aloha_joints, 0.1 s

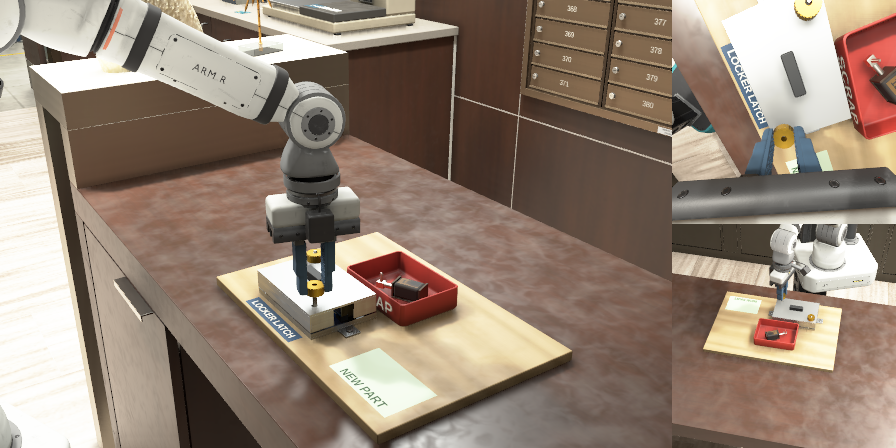R joints 39 14 106 0 61 -90, 427 -296 88, -1 1 -100, 78 -63 -1, 22. Torso joints 370. Camera -272 -832 560, 74 53 -40, 57 -82 -2
[0.681, 0.242, 1.844, 0.003, 1.065, -1.573, 0.20, 0.370]

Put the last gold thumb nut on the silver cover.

[0.680, 0.246, 1.849, 0.002, 1.056, -1.571, 0.00, 0.370]
